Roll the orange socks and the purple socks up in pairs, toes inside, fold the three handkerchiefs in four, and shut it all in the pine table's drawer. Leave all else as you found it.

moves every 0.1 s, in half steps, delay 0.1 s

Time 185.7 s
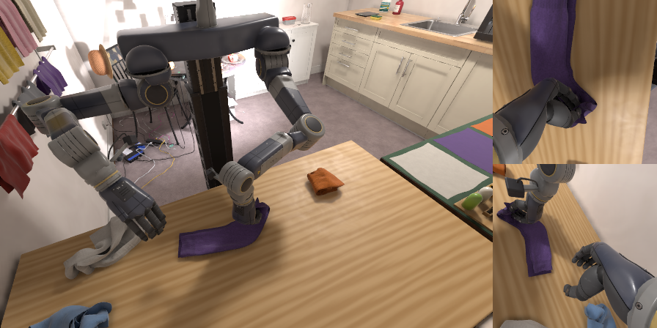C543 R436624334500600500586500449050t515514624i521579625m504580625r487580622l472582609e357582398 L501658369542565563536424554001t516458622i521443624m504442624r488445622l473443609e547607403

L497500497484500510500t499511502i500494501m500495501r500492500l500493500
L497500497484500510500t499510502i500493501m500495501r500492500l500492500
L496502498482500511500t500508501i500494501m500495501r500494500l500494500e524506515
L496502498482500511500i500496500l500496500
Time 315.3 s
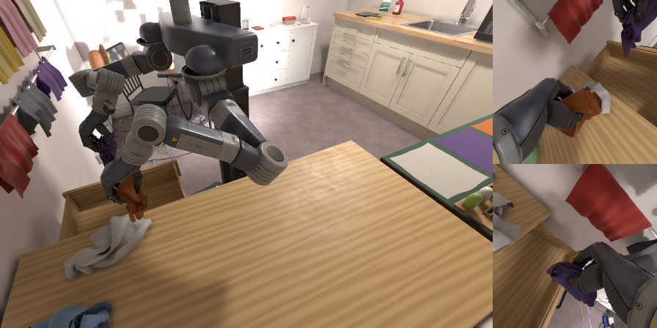C543 R371624411503600502411503454010t513535623i521560625m504561625r487558622l472558609e340591476 L419618354500600500599500514011t517465623i521438625m504439625r487442622l472441609e512605364

hold
hold
hold
hold
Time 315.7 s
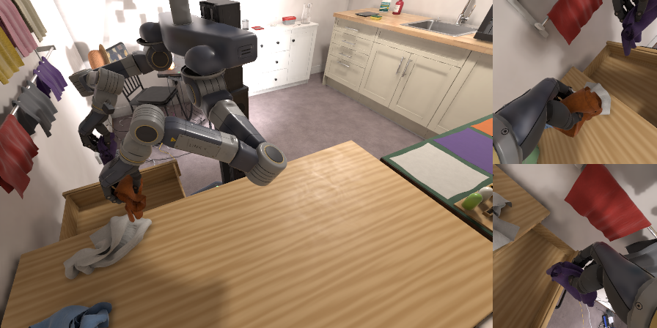C543 R371624411503600502411503454010t513535623i521560625m504561625r487558622l472558609e340591477 L418618354500600500599500514011t517465623i521438625m504439625r487442622l472441609e511605364

hold
hold
hold
R502520497501500498500e500498500
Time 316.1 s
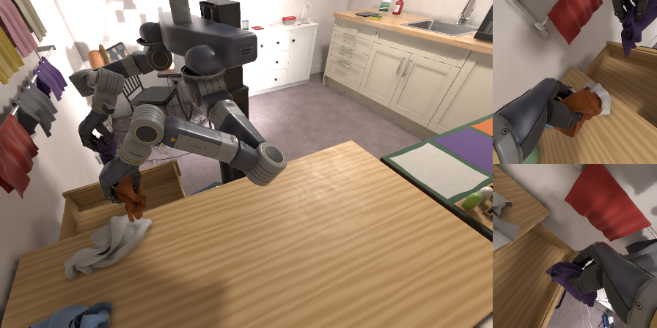C543 R370624411503600502411503454010t513535623i521560625m504561625r487558622l472558609e340591477 L418618354500600500599500514011t517465623i521438625m504439625r487442622l472441609e511605364

R503540492502502494500e499492502
R502546491503502492500e494484505
R500544490503502492500e496486502
R497544490502504494500e500502500
